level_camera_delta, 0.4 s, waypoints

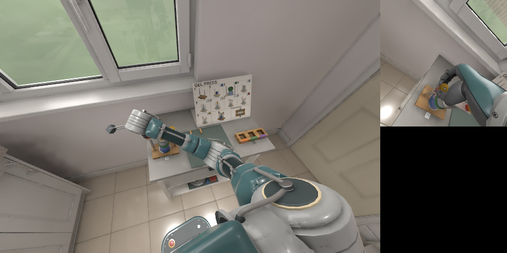R -220 540 387, -1 100 -2, -28 2 96, 16, tips 18 33 123, 24 59 124, 7 68 126, -10 42 56, -22 41 51. Base. Head -26 51. Camera 737, 0 78 63, 100 0 0

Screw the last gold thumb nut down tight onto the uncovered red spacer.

R507500503500501499509t493495500i501505501m500503500r501499501l500499500 B500500499 E500500
